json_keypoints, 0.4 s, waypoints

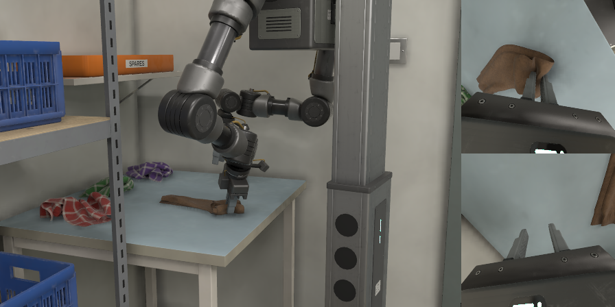R 424 -127 881, 17 3 -98, -16 99 0, 42. L 226 125 803, 35 -25 -90, -65 64 -42, 11. Base. Camera -557 1397 1236, 51 -84 -18, -85 -52 -1
{"right": {"points": [403.4, -130.6, 999.6, 429.1, -158.3, 881.5, 419.3, -96.6, 881.4]}, "left": {"points": [183.9, 154.3, 911.5, 215.9, 134.6, 796.5, 235.9, 114.9, 809.6]}, "base": [0.0, 0.0, 0.000]}

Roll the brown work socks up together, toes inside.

{"right": {"points": [403.3, -130.7, 999.6, 429.0, -158.3, 881.4, 419.2, -96.7, 881.4]}, "left": {"points": [184.8, 153.7, 911.5, 218.8, 132.2, 797.8, 235.0, 116.2, 808.4]}}
